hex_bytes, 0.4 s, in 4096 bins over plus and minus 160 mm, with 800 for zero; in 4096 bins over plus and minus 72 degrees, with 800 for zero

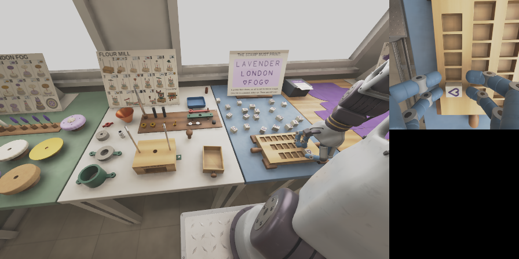R 451 447 291, -1 100 -1, -11 0 99, 33, tips 18 -25 130, 18 24 131, -18 27 146, -18 -27 147. Base. Camera 489, 0 73 68, 100 0 0

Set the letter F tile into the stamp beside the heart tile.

8298916E280380178EBC4800800800800800800800800800800800800800800800
